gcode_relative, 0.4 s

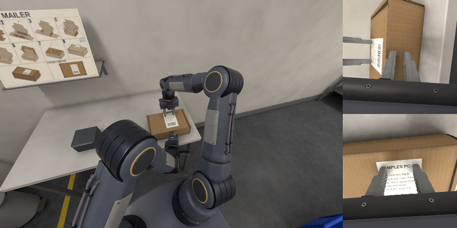R 514 -255 90, -5 1 -100, -21 -98 0, 44. L 371 -228 59, 76 -52 -40, -41 10 -91, 12. Base. Camera 43 -37 665, 60 -30 -74, -45 -90 0

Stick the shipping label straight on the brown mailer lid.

T1 G91 G1 X-37.0 Y7.8 Z-1.5 A-0.6 B-1.0 C0.3 S44.2
T2 G91 G1 X-0.3 Y0.1 Z0.2
